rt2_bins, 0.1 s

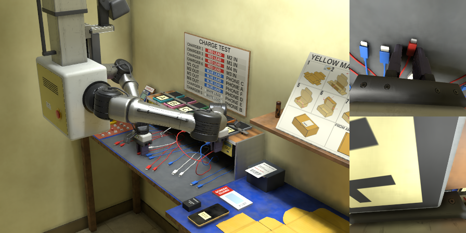R 501 -324 950, 0 0 -100, 0 -100 0, 11. L 340 30 835, 0 0 -100, -4 100 0, 23. Camera -680 -1661 1854, 54 75 -39, 81 -58 0

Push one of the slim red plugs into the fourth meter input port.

0 128 128 128 128 128 128 193 128 128 128 128 128 128 255
